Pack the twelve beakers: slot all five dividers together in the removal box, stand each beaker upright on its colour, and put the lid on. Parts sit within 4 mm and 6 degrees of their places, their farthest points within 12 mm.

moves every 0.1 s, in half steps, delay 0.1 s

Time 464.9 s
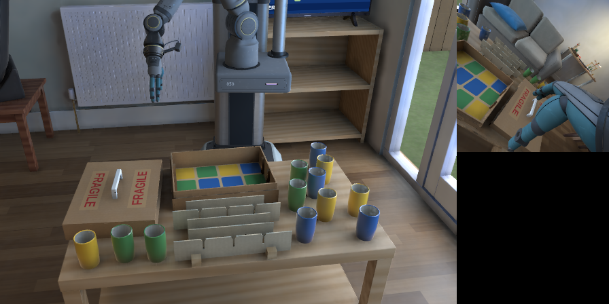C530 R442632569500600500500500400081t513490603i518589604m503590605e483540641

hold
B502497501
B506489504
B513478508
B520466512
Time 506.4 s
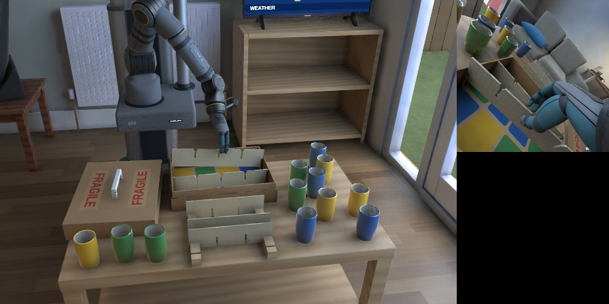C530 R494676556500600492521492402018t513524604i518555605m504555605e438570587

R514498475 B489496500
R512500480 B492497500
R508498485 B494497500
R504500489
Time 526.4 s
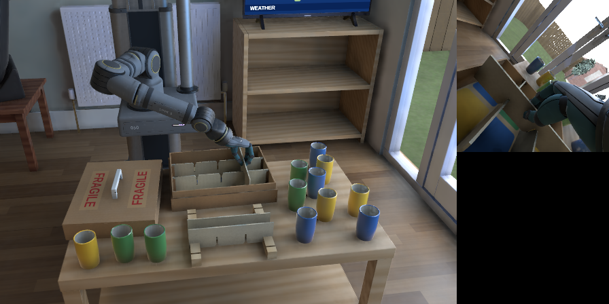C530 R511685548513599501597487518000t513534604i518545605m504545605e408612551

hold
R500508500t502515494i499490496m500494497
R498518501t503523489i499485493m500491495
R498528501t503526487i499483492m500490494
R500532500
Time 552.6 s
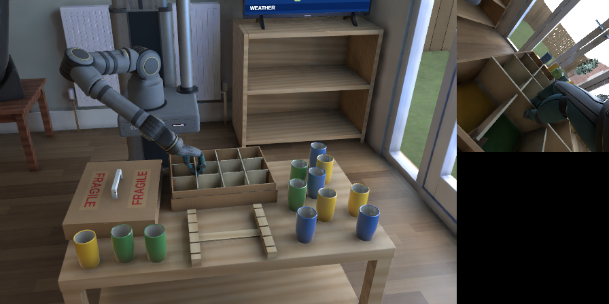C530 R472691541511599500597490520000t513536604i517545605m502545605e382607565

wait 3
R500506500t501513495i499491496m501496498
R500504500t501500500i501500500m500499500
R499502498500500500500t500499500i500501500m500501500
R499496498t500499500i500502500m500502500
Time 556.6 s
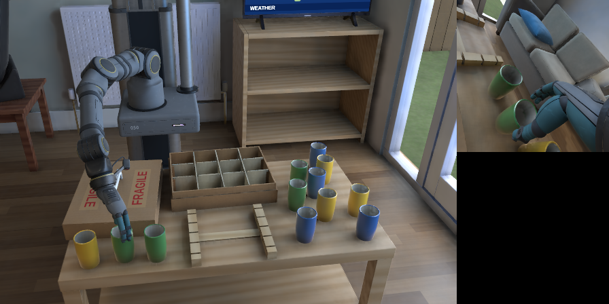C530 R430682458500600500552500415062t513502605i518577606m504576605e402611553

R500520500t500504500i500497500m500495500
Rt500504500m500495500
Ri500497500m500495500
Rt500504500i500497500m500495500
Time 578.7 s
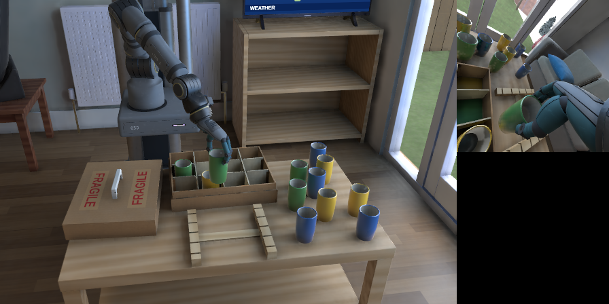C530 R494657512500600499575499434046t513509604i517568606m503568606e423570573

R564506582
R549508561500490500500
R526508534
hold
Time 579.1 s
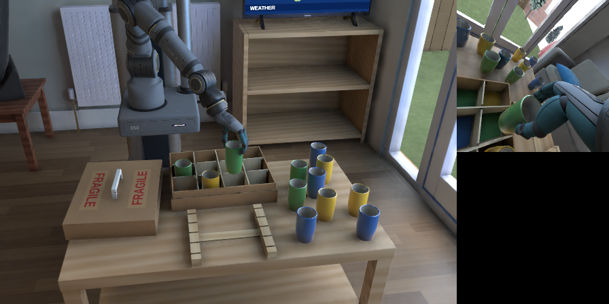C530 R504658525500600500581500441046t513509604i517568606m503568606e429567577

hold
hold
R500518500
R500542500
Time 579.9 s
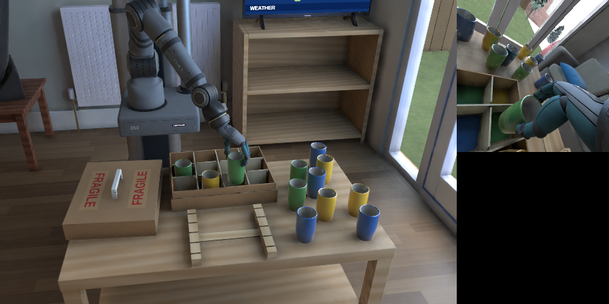C530 R505669526500600501581500441046t513509604i517568606m503568606e435570575

R498570501
R498548501t500513499i500492499m501495499
R500526500t500505500i500497500m500498500
Rt500499500i500501500m500501500
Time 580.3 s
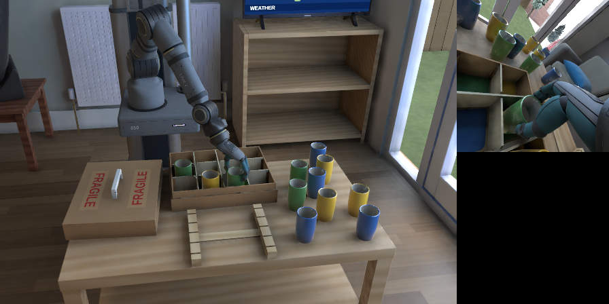C530 R505684526500600501581500441047t513509604i518568606m503568606e443576571

Rt500499500i500502500m500501500
R497502499t500499500i500502500m500502500
Rt500498500i500503500m500503500
Rt500495500i500505500m500507500
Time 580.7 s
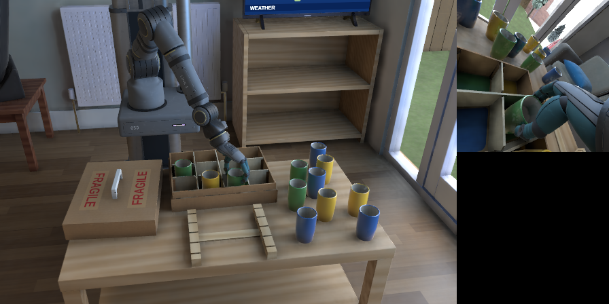C530 R505684526501600500581500441051t513506604i518570606m503569606e444577571

Rt500493500i500508500m500509500
Rt500495500i500506500
hold
R500490500
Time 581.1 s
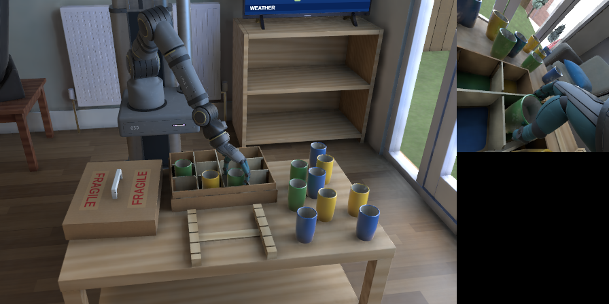C530 R505685526500600500581500441065t513500605i518578606m503578606e444577571

R500470500
R500448500
R499432498
R497438499
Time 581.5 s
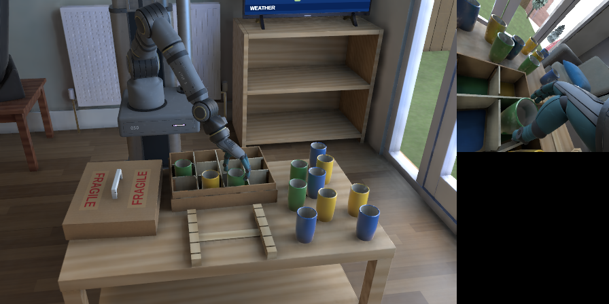C530 R505679526500600500581500441066t513500605i518578606m503579606e442575572

R497458499
hold
hold
hold
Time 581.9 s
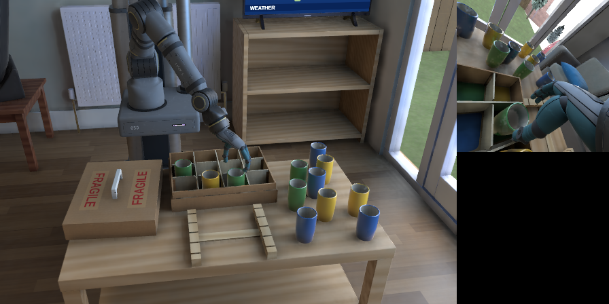C530 R505673526500600500581500441066t513500605i518578606m503579606e437572574

hold
B500503500
B500509500
B500517500
B499525500
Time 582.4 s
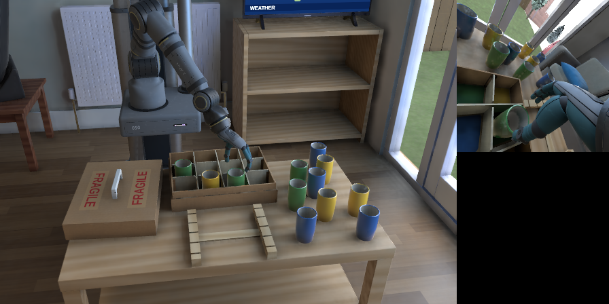C530 R507673526501600500581500441066t513500605i518578606m503579606e438572574

B499533499
B499540499
B499546499
B499552500
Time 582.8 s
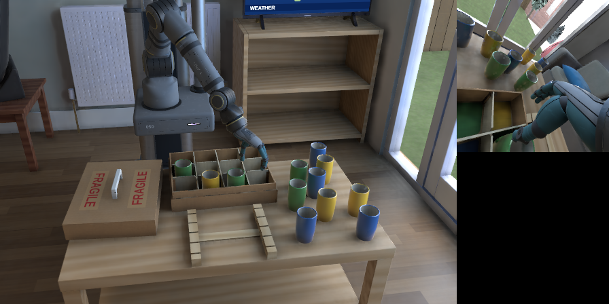C530 R520673528501600500581500441066t513500605i518578606m503579606e450572576

B499558500
B499564499
B498568499
B498572499
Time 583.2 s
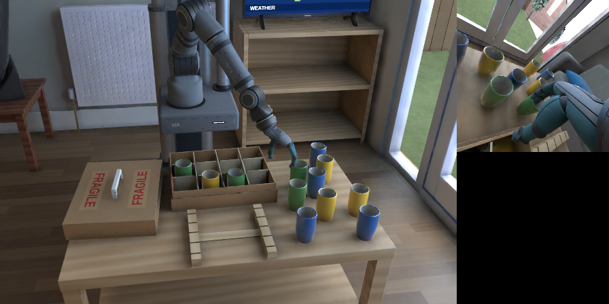C530 R540673531501600500581500441066t513500605i518578606m503579606e473572579

B498574499
B499576499
B498577499
B498578499
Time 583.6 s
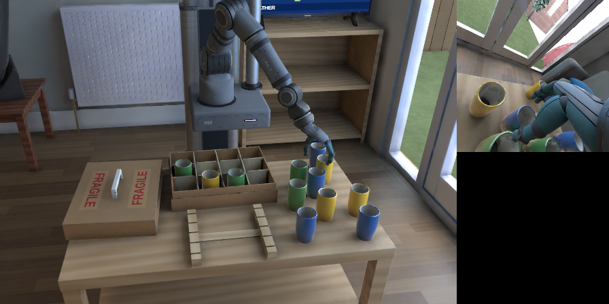C530 R573673536500600500580500441066t513500605i518578606m503579606e502572584

B498577499
B499576499
B499574499
B498571499
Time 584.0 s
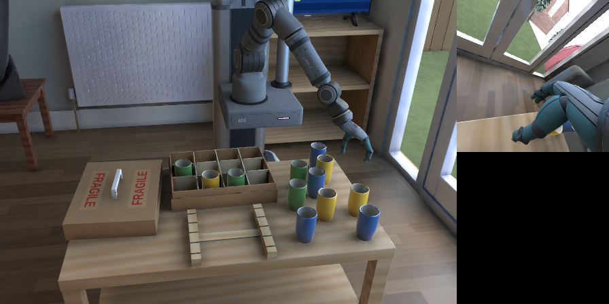C530 R604673541500600500580500440066t513500605i518578606m503579606e532572588

B498566499
B498561499
B499557499
B499551500
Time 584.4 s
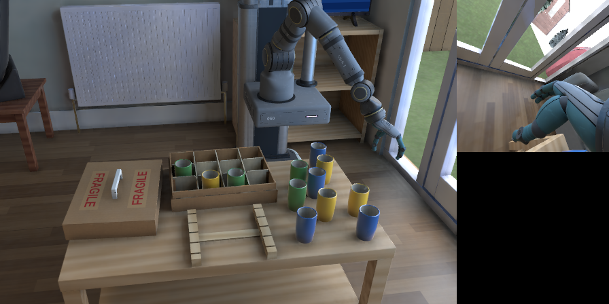C530 R629673545500600500580500440066t513500605i518578606m503579606e559572592

B499545500
B499537500
B499530499
B500522500
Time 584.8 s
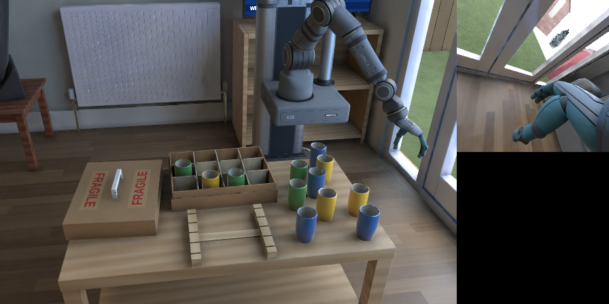C530 R647673547500600500580500440066t513500605i518578606m503579606e578572595

B500515500
hold
hold
hold
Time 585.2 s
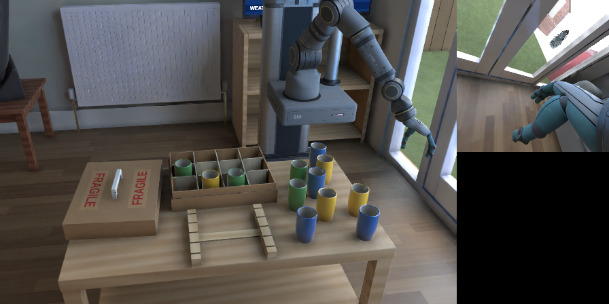C530 R652673548500600500580500440066t513500605i518578606m503579606e584572596

hold
hold
R483500488500506500500
R465500475500514500500
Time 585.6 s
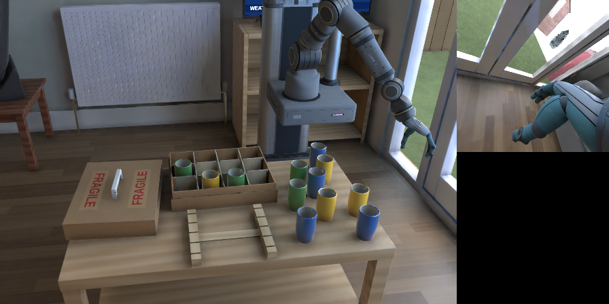C530 R652673548500600500580500440066t513500605i518578606m503579606e584572596

R436500454500524500500
R417500437500532500500
R402502426500536500500
R396502423500540500500
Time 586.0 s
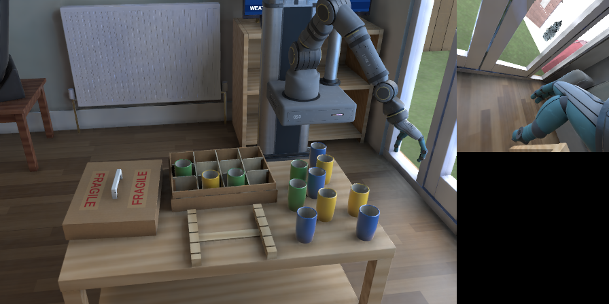C530 R641673540500600500571500430066t513500605i518578606m503579606e582571596

R393502422500540500500
R392500420500540500500
R395502421500540500500
R396502423498542501500
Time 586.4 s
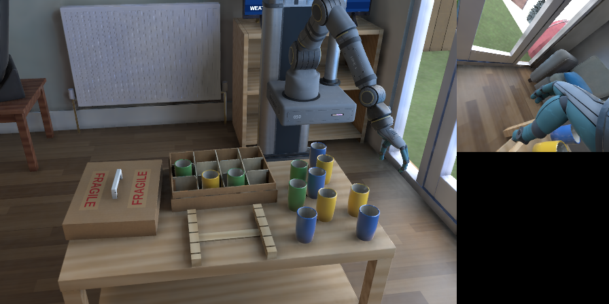C530 R624673527501600501553500415066t513500605i518578606m503579606e578571595

R399502425499544503500
R407504431499544503500
R417506439501540502500
R428508447498534501500
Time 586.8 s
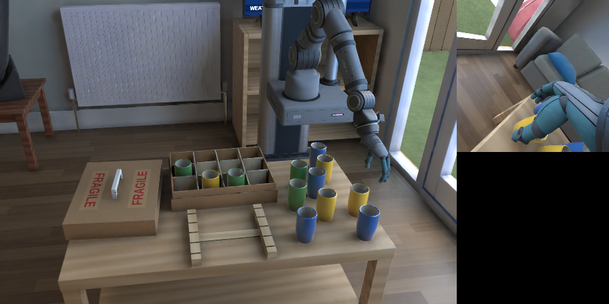C530 R607674514500600501530501405066t513500605i518578606m503579606e577573593

R439512455498524501500
R452516464498516501500
R468514476
hold
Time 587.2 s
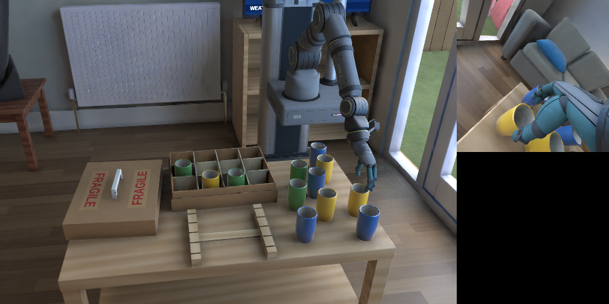C530 R598676506500600500516500401066t513500605i518578606m503579606e578577589

hold
hold
R501518502
R501538502t500503500i500499500m500498500
R501548502t500505500i500497500m500495500
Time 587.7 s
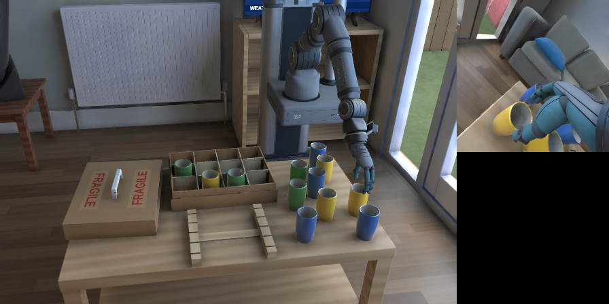C530 R596677506500600500516500401066t513500605i518578606m503579606e578578588

R500544500t500505500
R500526500t500505500i500497500m500495500
Rt500505500i500497500m500495500
Rt500505500i500497500m500495500
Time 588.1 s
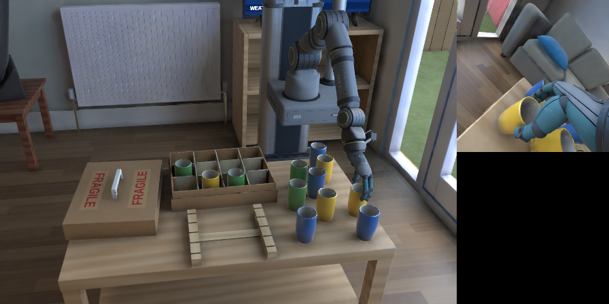C530 R597684506500600500516500401058t513504605i518575606m503574606e580582585

R500500500t500504500i500497500m500495500
Rt499500500i500496500m500498500
Rt500499500m500500499
Ri500496500
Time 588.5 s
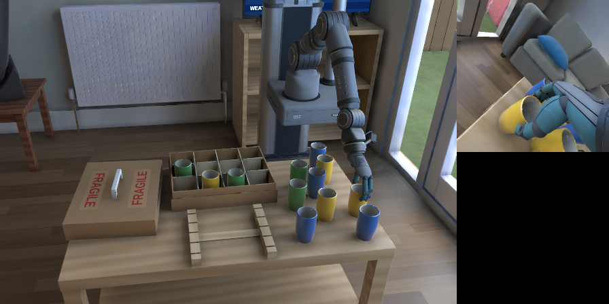C530 R597685506500600500516500401050t513508605i518571606m503570606e580582585

Ri500496500
Rt500501500i500500499
Rt500508500i500497500m500498500
Rt501515499i500493499m500495500
Rt501518498i500490499m500494499
R500494500t501516498
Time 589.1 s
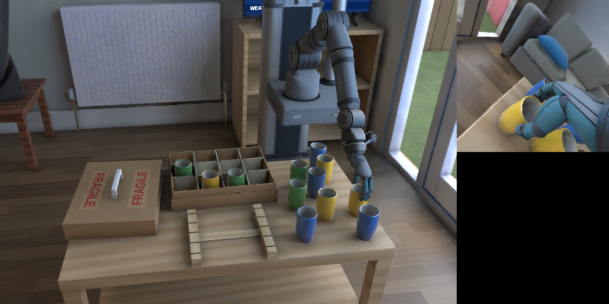C530 R597685506500600500516500401047t513509605i518569605m503569605e580582585

R500482500t501517498i499488499m500493499
R500460500500502500500
R500434500500504500500
R492408502500512500500
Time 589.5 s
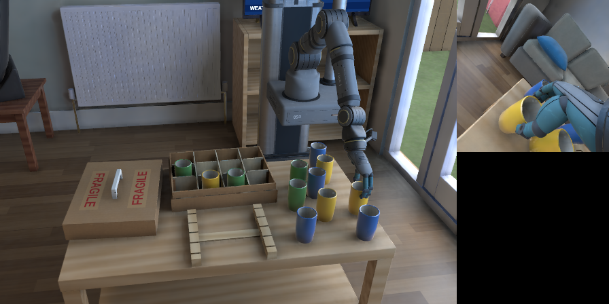C530 R597682506500600500515500401047t513509605i518568605m503569605e580581586

R477388507500520500500
R454388515500528500500
R425402525500534500500
R400428533500536500500
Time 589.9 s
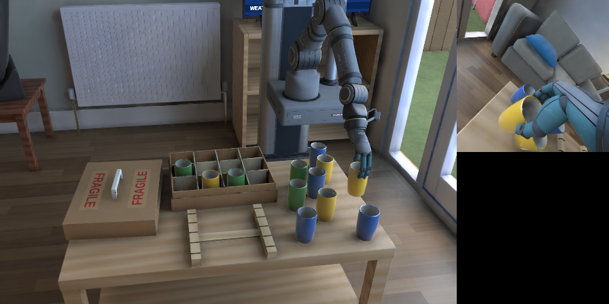C530 R592664507500600500504500400047t513509605i517568605m503568605e579572594

R383450539502540499500
R373468542502540499500
R368480544502540499500
R366490545500536500500
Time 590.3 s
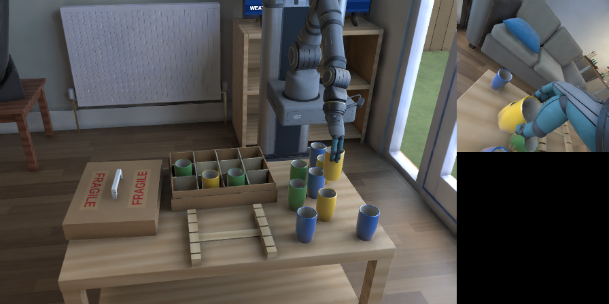C530 R573656513500600500481500402047t513509605i517568605m503568605e576565603

R366494545500534500500
R365498544501532502500
R365500544501534502500
R368504544501536502500
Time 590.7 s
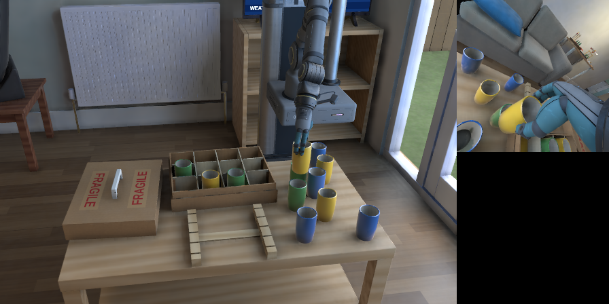C530 R550655521500600500462500408047t513509605i517568605m503568605e572562608

R371506543500538500500
R387510537500532500500
R410516530500522500500
R440516519500512500500
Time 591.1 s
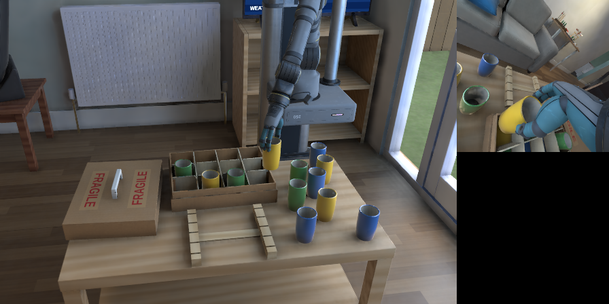C530 R530657527500600500444500417047t513509605i517568605m503568605e568562608

R470512511
hold
R497500499501500502500t500517498m501494499
hold
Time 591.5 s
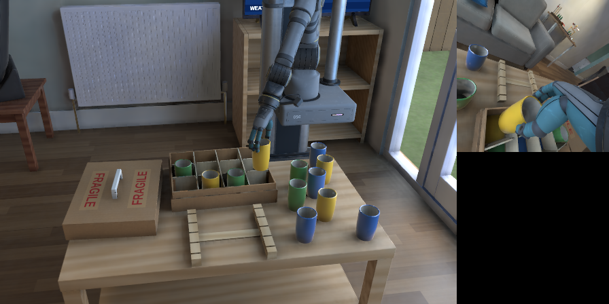C530 R524659529500600500441500419047t513509605i517568605m503568605e565563607

hold
R500500500
R500502500
R500520500
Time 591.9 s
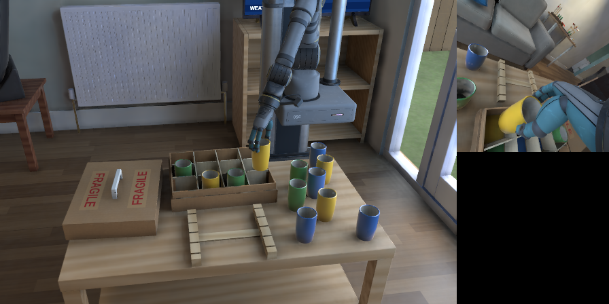C530 R524659529500600500441500419047t512509605i518568605m503569605e566563607

R500540500
R500574500
R500596500
R500604500
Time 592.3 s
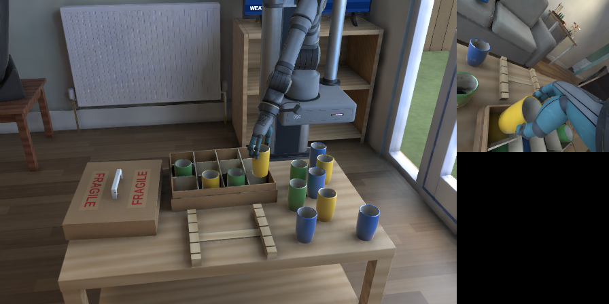C530 R524666529500600500441500419047t512509605i518568605m503569605e566565603

R500594500
R500570500
R501550502t500513498i500492499m500495499
R500528500t500504500i500497500m500498500
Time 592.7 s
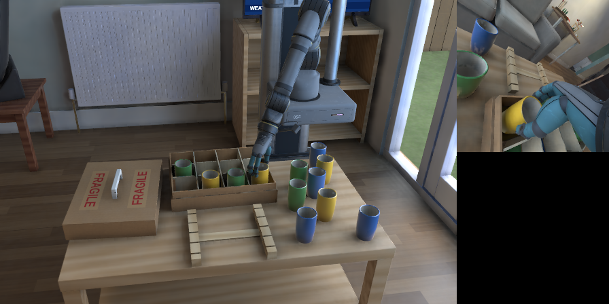C530 R524682529500600500441500419047t512509605i518568605m503569605e567573592

Rt500499500i500501500m500501500
Rt500499500i500502500m500502500
R500502500t500499500i500502500m500503500
Rt500498500i500503500m500503500
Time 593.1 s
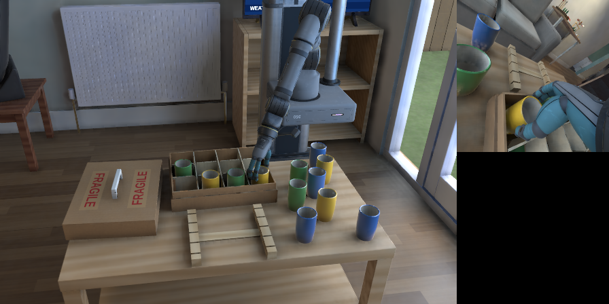C530 R524684529500600500441500419050t512507604i518570605m503570605e567575590

Rt500495500i500506500m500505500
Rt501493500i500508500m500507500
Rt501495500i500506500
hold
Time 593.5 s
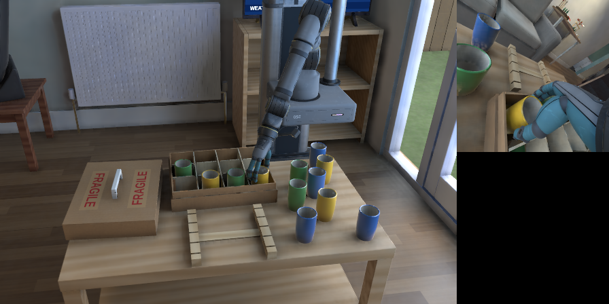C530 R524684529500600500441500419060t512503605i518575606m503575605e567576590

R500492500
R500476500
R504452498
R513426491
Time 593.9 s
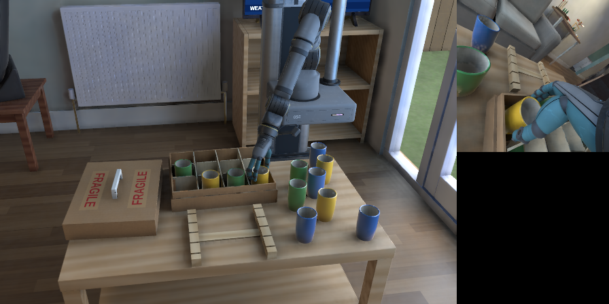C530 R524682529500600500441500419065t513500605i518578606m503578605e567575591

R532412479
R558420464
R582442450
R597470440e558506495
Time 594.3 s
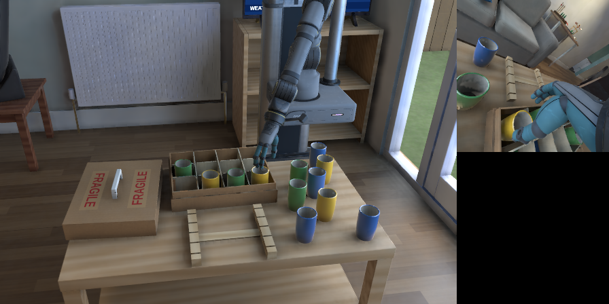C530 R530669526500600500441500419065t513500605i518578606m503578605e570569598

R600498436e557522480
R593528440e556538465
R578548450
R551558468
